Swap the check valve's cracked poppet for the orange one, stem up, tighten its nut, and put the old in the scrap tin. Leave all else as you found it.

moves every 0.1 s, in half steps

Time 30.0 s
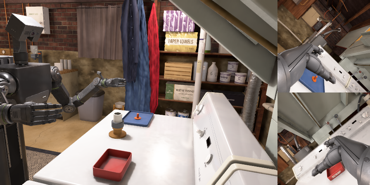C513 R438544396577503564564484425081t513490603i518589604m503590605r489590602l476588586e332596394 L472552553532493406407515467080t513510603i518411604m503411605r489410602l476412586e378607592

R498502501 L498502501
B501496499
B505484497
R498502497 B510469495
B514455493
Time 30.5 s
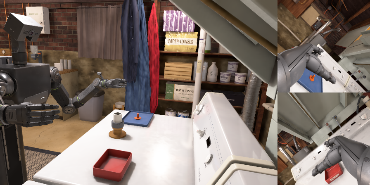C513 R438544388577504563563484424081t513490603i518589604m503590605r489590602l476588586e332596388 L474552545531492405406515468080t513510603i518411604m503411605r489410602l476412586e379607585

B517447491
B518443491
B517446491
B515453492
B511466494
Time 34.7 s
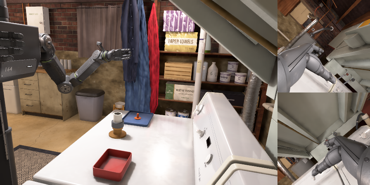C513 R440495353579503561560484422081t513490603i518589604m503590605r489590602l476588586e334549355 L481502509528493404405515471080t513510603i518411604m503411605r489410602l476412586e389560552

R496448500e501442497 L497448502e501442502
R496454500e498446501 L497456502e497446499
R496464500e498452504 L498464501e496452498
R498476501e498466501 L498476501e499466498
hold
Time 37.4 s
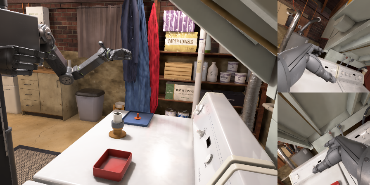C513 R447507373573517566568485428051t513496605i513582606m505537562r492534556l482533550e334544362 L481509500510524404405532498080t513509603i518412604m503411605r489411602l476413586e391546555

R529592591488488515500t500503500i500499500m501500500r499500500l501500500 L500560460544524487500l500501501
R531594591486488516500t500505501i500496501r500500499 L500560460544524487500t500499501i500501501m500502500r500502500l500502501
R531594591486490516500t500494498i500506498m500500501r500500501 L500560462544524487500t500500501i500500501m500501500r500501500
R530594590486490516500t500500499i500500499 L500560462543524485500t500499501i500501501m500501500r500501500l500499500
R530594590488490515500t500499499i500501499 L499560461543522485500
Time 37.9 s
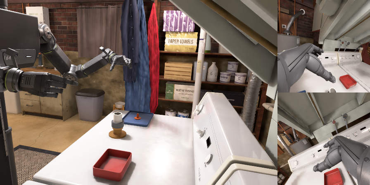C513 R453524389567529569574486434046t513499605i513579607m505537562r492534555l482533550e339551370 L481521492499549413410537522080t513509604i518413605m503412605r490412602l476415587e397543556

R530592590488488515500t500503500i500500499 L500560460543522485500
R530594590489488516500t500504500i500497498 L499560458543524485500
R530594590489488516500 L499560458543524485500
R532594589489488516500t500503500i500503499 L499562458543524485500l500501500
R532594589488488515500t500503500i500512499 L499560458543522485500
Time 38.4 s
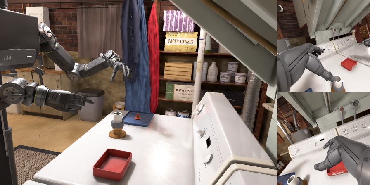C513 R460545410557542571580490442041t513504605i513577606m505537563r492534556l482533550e345557380 L481535484492575434421535550080t513508604i518413605m503413605r490412602l476414587e404540556

R530594590488488515500 L499560458543522485500
R530594590488490515500t500503500i500505499 L498560456543524485500m500501500r500501500l500502501
R530592590488490515500t500503500 L498560456543524485500
R531592591488490515500e548514550 L498562456544524487500t500499500i500501500
R531594591488488515500t500502500e554508530 L498562456543524485500
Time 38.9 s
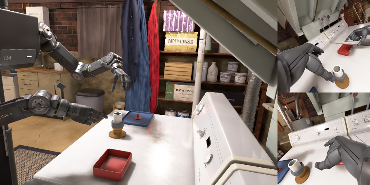C513 R466564428547553571585493448041t513508605i513585605m505537563r492534556l482533550e353561392 L482548476491591461434524571080t513507604i518414605m503413605r490413602l476416587e412538551

R533594590489488516500t500502500e563502510 L498562456543524485500m500501500
R531594587488490515500e570498506 L497562454543522485500
R530592585488490515500t500503500e572496509 L497560454543522485500
R525580574490492514500t500498500i500498501e562496520 L497558457541522486500
R520564558490492511500t500508499i500486502m500500498r500500499l500500499 L495552463536520487500
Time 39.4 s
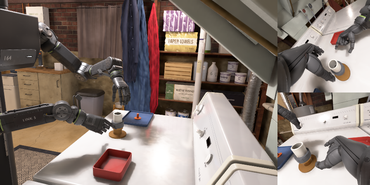C513 R472582445536562570589499455038t513509605i513584605m505537563r492534556l482533550e365561395 L482561468497599490448507585080t513507604i518414605m503414605r490413602l476416588e420538544

R513542536t499500500i500496500m500500499r500500499l499500500 L496540472527516490500e530486476
R506524520496498505500t500501500i500494499m500500501r500501500l500500501 L497524483517510494500e524482492
Rt500501500i500499498m500500501r500500501l500500501 Le517482501
R499504503t500501500 L496504498
R500502500500500500500t500502500i500494499
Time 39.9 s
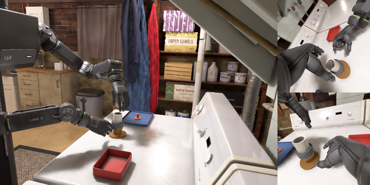C513 R474586449533565569590500456029t513513605i513573606m505537562r492534556l482533550e369561398 L482565466500600500453500588080t513507604i518414605m503414605r490413602l476416588e424536541

Rt500499500i500493500
Rt501515497i501486499m500500498r500500498l500500498
Rt500500499i500499500m500499500r500500499l501500500
Rt500499500i500498500m500500501
Ri499501500m500500501r500500501l500500501
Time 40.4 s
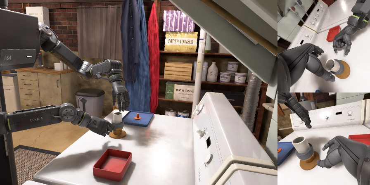C513 R474586449533565569590500457022t513516604i513564606m505536562r492534555l483533550e369561398 L482565466500600500453500588080t513507604i518414605m503414605r490413602l476416588e424536541

Rt500498501
hold
hold
hold
R494502499 L496502498
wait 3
L497502499
hold
hold
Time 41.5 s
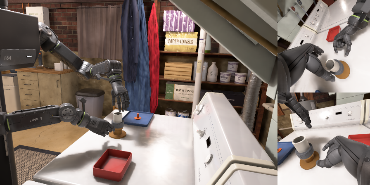C513 R474587449533565569590500456023t513515605i513563605m505536563r492534556l482533550e369561398 L482565465500600500453500588080t513507604i518414605m503414605r490413602l476416588e424536541

R505512511 L497508499499514498500t500499500i500501500m500501500r500502500l500501501
R513524525 L499516498499528498500t500498500i500502500m500502500r500503500l500500501
R522536538 L499524498500542500500r500502500l501502501
R525542543 L500528500500548500500t500498500i500502500m500502500r500502500l500499499
R523542540 L500528500500550500500m500502500l500499500
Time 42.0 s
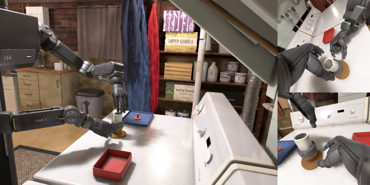C513 R477591454533565569590500457023t513515605i513563605m505536562r492534556l482533550e372560403 L482568465500600500470500595076t513505604i518417605m503416605r490416602l477419589e425535540

R519538533 L499528498500550500500t500498500i500502500m500502500r500502500l499499500
R510532524 L498528497500550500500e529480482
R505526516 L498528497500550500500t500498500i500502500m500502500r500502500e534470483
L498530497502550499500e537466484
L499530498502550499500m500502500r500502500l500501500e537464479
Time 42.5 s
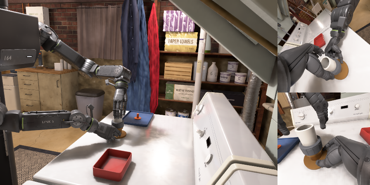C513 R480597459533564569590500456023t514515605i513563605m505536562r492534556l482533550e375560409 L482574465500600500505500600070t513502604i518420605m503419605r490419602l476418589e430531537

L499532498500550500500t500499500e536464475
Rt498500500 L500532500500550500500i500501500l500501500e538462471
L500534500500548500500m500501500e537462465
L500534500500548500500t500496500i500503500m500503500r500503500l500503501e537464460
Rt497501499i499501500 L500532500500548500500t500490500i500509500m500508500r500509500l500508501e532468454
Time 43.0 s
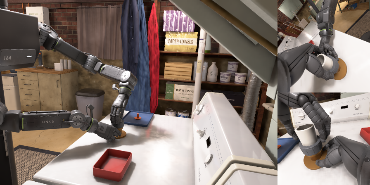C513 R480597459533564569590500456023t514515605i513563605m505536562r492534556l482533550e376560409 L482581465500600500539500592067t513500604i518421605m503421605r490420602l477423591e437524531

L500530500500544500500t500487500i500513500m500512500r500512500l500512501e527474452
Rt496501499 L500520500500530500500t500487500i500513500m500512500r500512500l499509499e518482465
Lt499500500i500502500m500509500r500511500
Lt499485500i500507500m500502500r500502500l499496499
Rt496500500 Lt500469496i500513499m500504499
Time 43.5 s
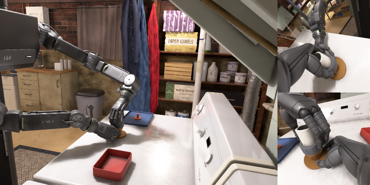C513 R479597459534564569590500456022t513515604i513564605m505536562r492534556l482533550e376560409 L482584465500600500557500582054t514496604i518430605m503430606r490436602l477435592e441521525

Lt502458490i500519497m500507498
Lm500509498r500503499
R500510500t496500501 Li499521497m501511498r500506499l500501500
R499516498 Lt501462490m501512498
R498518501500500500500 L498506497500500500500
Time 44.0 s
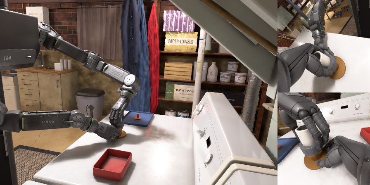C513 R480597459533564569590500456022t514515605i513563605m505536562r492534556l482533550e376560409 L482584465500600500557500582051t514493605i518429605m503428605r489435602l477432592e441521525

R498520501t495500500
R498518501 L499506498
L499506498500500500500
Rt493499500i498501501
Rt492499499
R498518501
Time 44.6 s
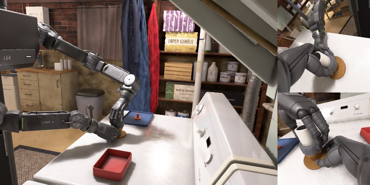C513 R480597459534564569590499456022t515515605i513563606m505536562r492534556l482533550e376560409 L482584465500600500557500582051t514493605i518429605m503429605r489435602l476433592e441521524

R498522501t492500499 L501510497500496500500
R498526501t491500499 L503514498500492500500
R498530501i497502500 L503514498500486500500e498498508
R498532501 L503514498500480500500e496498517
R500534500t490500499 L503512498501474502500
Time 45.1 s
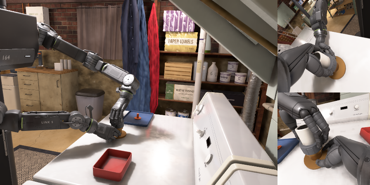C513 R479597459535563569590498456022t515516604i513564606m505536562r492534556l482533550e376560410 L482584465501600500551499586051t513493605i518430605m503429605r489435602l476433592e441521525

R500534500 L503512498501466502500
Rt489499499 L503512498498454501500
R500536500t488499499i496502499 L503514498498436501500t500470494i499516498m500508499r501503500
L503514498500408500500t500489500i499505500m500503500r500501500
Rt487499499 L504514500501380502500t500501500i500499500m500499500r500499500l500499500
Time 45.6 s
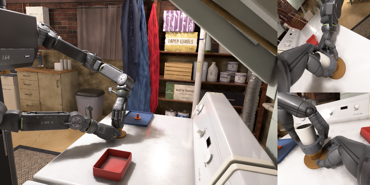C513 R479597459535563570590498456022t515516604i514564605m505536563r492534556l482533550e376559409 L482584465501600501520499598052t513494605i518429605m503429605r489435602l476433592e437522534

Rt491500500i497500500 L504514500498364501500i500499500m500499500r500499500l500498500
Rt496507499i499492499m500500499r500500499l500500499 L502510499496360500500t501500500i500499500m500499500r500499500
R500534500t498515498i500485498m500500497r500500497l501500498 L501504497494360499500t500493500i499504500m500502500
Rt498522495i500480495 L501500494493356497500t501480498i499511500m500505500r500501500
Rt497517496i499483496m500500497l501500498 L505498497495350496500t502468494i499517499m500510499r501504500
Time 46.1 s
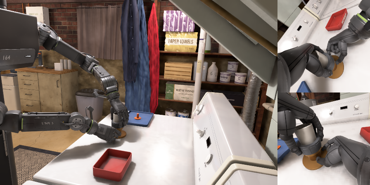C513 R480598459535563570590498456012t518523603i516559604m505537560r492534553l482533549e376559409 L482586465498600502426497567053t512492605i518428605m503426605r489432602l476431592e430526544

Rt496508499i498489498m500500497r500500498l501500498 L506496498496348493500
R498532504t495501500i497499500r500500498 L507496500496368493500t501488499i499507500m500504500r500502500
Ri497500501m500500497r500500498l500500498 L507496500498400494500t500502500i500499500m500499500r499500500
R499534503t495498501i497502501r500500498l500500498 L506498501500442496500t499503500i500499500m500499500r500499500l500499500
Rt495497501i497504501r500501498l500501499 L506498501499480498500t499503500i500498500m500498500r500498500l500497500
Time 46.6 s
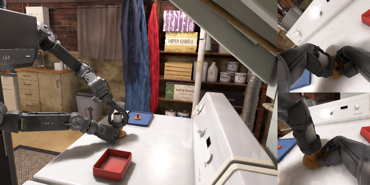C513 R480598459535562570590498457009t518524603i516555604m505537556r492533550l482533546e376559409 L482585464500600500400500500056t512494605i519426606m503425605r489431602l476430592e426538533

Rt495496501i497505501m500500501r500501499 L503500501499524498500t500503500i500497500m500497500r500497500l500497500
Rt495495501i497506501r500501501 L504502502500564500500t500505500i500495500m500496500r500495500l500496500e509468549
Rm500500502l500500501 L504504502500600500500i499497500m500497500r500491500l501494499
Rt495494502m500500502r500500502l500500502 L502506503501626502500t500503500m500499500r501493500
Ri496506502m500500503r500500502 L502504503498638501500l500496498
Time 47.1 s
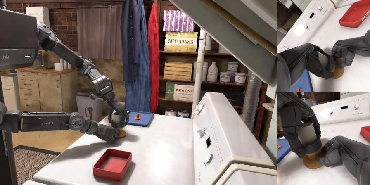C513 R480598459535563570590498457010t518524603i516555603m505537558r492534552l482534547e376559409 L481585464500600502415499552065t512499605i518421606m503421605r489422602l477422591e427532541

Rt494493501r500500502l500500502 L503502505497640502500
Rm500500502 L508500505497636502500
Rr500500501 L512500504496634500500
Rm500500501 L511498503496636500500
Ri497508502r500500501 L509498499494642502500
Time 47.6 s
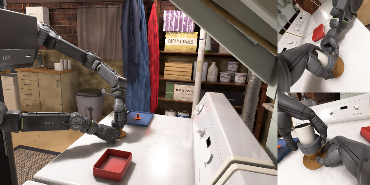C513 R480598459535563569590498456010t518523603i516554603m505537561r492534553l482534548e376560409 L482586466501600503493497600066t512500605i518421606m503421605r490421602l477423591e435521541

Rl500499501 L504496495494636502500t500496500i500504500m500505500r500504500l500504501
L501498494495616503500e538488403
L502498496497582502500t500496500i500504500m500505500r500504500
L502500499499542503500t500496500i500504500m500505500r500504500
Rm500500501 L504502500501498502500t500501500i500504500r500504500l499497499e504490502
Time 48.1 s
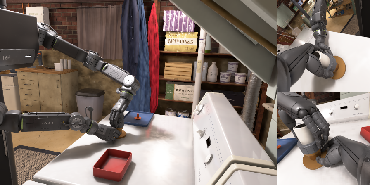C513 R480598459535563570590498456010t518523603i516554603m505537561r492534554l482533549e376560410 L482585465501600500554500584056t513497605i518427606m503428605r490427602l478430593e441520525

L503504501501452502500t500492500m500501500r500504500l499499499e490496549
L503504501500414500500t501477498i500508500m500504499r500503500l499499499
L503504501500382500500t502463493i499516498m500508498l499498499
L501504502499368498500t503463492i499518498m500509498l499497498
L502504499497366499500t503466492i499520497m500512498r500502500l499499498e480472577
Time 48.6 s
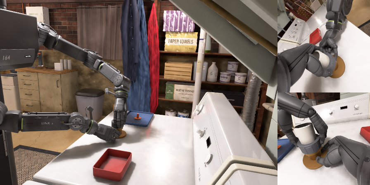C513 R480598459535563569590498456010t518523603i516555603m505537562r492534554l482533549e376560409 L482585465501600503500497600052t512492605i518427605m503427605r490430602l478432593e437520538

L500504496494372499500t503472495i499517499r500504500l499501498
L500504496494374499500t503478497i499514499m500509499
L501504494494368499500t502485499i499510500m501507500
R498536504 L504502495496358498500t503491500i499507500m501505500
L505502497498352497500t504494500i499505500m501504500r500501500e476574454
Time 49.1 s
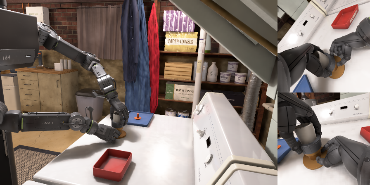C513 R480598459535563570590498456011t518522603i516555603m505537562r492534554l482533549e376559409 L482585465499600501415498553054t510493605i518427605m503427605r489432603l477433591e432523544

R498534504 L506502498498368497500t502497500i500502500m500502500
L504502500500392496500t500499500i501500500m499500500r500499500
L504502500501434497500t499500500i500499500m500499500l500499500
L503504501502474499500t500501500i500498500m500498500r500498500l500498500
L504504502502522499500t501502500i500497500m500498500r500498500l500497500
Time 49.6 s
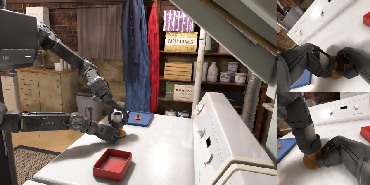C513 R480598459535562570590498456011t518522603i516555603m505537562r492534554l482533549e376560410 L482584464500600500400500500057t510495605i518425605m503425605r489431603l477432592e430533535

R498534504 L504506502502562499500t501504500i500495500m500496500r500495500l500494500e505468542
L502506503501600502500t501507500i500495500m500494500r500491500l500489498
L502506503501626502500t501505500i500498500m500497500
L500506504499636503500t501502500i500501500m501500500
L503502505498634501500l500499500
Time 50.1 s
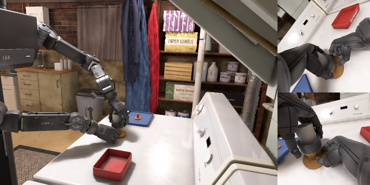C513 R480598459535563569590498456011t518523603i516555603m505537562r492534554l482533549e376559410 L481585464499600502426498567067t512501605i518421605m503420605r489421603l477420590e432524543

L508500505498626501500t501499500
L512500504497622499500m500501500
L511500503497620499500
L509500499496628500500
L506498498495636503500t500499500i500502500m500502500r500501499l500501501
